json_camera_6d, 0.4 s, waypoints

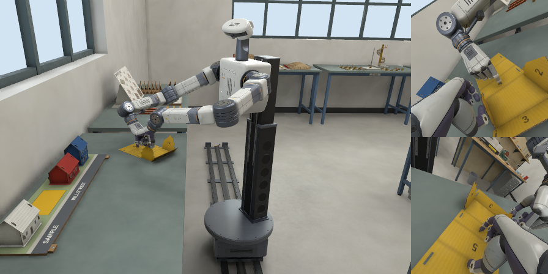R -334 55 1682, -2 94 35, 81 23 -54, 47, tips 14 5 123, 15 90 124, 6 43 75, -10 41 66, -21 39 60. L -291 54 1556, -5 92 38, 80 27 -54, 3, tips 20 -34 107, 18 -60 107, 7 -43 74, -10 -40 66, -22 -39 60. Base. Camera 673, 2 -93 -36
{"right": {"position": [-0.334, 0.055, 1.682], "rotation": [0.589, -0.273, 0.761, 0.808, 0.226, -0.544], "gripper": 0.047, "thumb": [0.014, 0.005, 0.123], "index": [0.015, 0.090, 0.124], "middle": [0.006, 0.043, 0.075], "ring": [-0.010, 0.041, 0.066], "little": [-0.021, 0.039, 0.060]}, "left": {"position": [-0.291, 0.054, 1.556], "rotation": [0.600, -0.272, 0.752, 0.798, 0.267, -0.540], "gripper": 0.003, "thumb": [0.020, -0.034, 0.107], "index": [0.018, -0.060, 0.107], "middle": [0.007, -0.043, 0.074], "ring": [-0.010, -0.040, 0.066], "little": [-0.022, -0.039, 0.060]}, "base": [0.000, 0.000, 0.000]}

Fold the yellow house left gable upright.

{"right": {"position": [-0.335, 0.067, 1.688], "rotation": [0.588, -0.280, 0.759, 0.809, 0.226, -0.543], "gripper": 0.032, "thumb": [0.012, 0.009, 0.124], "index": [0.015, 0.089, 0.124], "middle": [0.006, 0.043, 0.075], "ring": [-0.010, 0.040, 0.067], "little": [-0.021, 0.039, 0.060]}, "left": {"position": [-0.272, 0.049, 1.582], "rotation": [0.601, -0.276, 0.750, 0.798, 0.266, -0.541], "gripper": 0.004, "thumb": [0.019, -0.033, 0.106], "index": [0.018, -0.061, 0.108], "middle": [0.007, -0.043, 0.073], "ring": [-0.010, -0.040, 0.066], "little": [-0.021, -0.039, 0.060]}, "base": [0.000, 0.000, 0.000]}
